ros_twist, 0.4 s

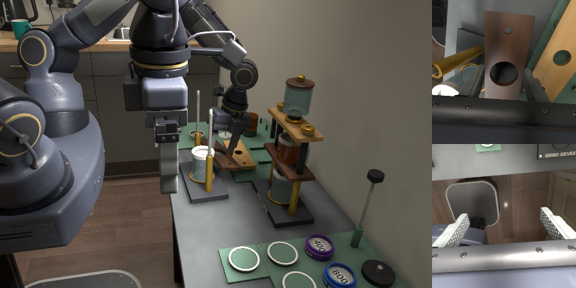R 303 -321 272, 0 0 -100, 0 -100 0, 110. L 482 58 56, -24 -1 -97, 95 22 -23, 57. Base. Camera 276 -710 503, 22 86 -47, 97 -22 4

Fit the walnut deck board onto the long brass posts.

right_twist: {linear: {x: 0.000, y: 0.000, z: 0.000}, angular: {x: 0.00, y: 0.00, z: 0.00}}
right_gripper: {position: 0.110}
left_twist: {linear: {x: 0.009, y: 0.008, z: 0.210}, angular: {x: 0.00, y: -0.11, z: -0.08}}
left_gripper: {position: 0.047}
cmd_vel: {linear: {x: 0.000, y: 0.000}, angular: {z: 0.000}}
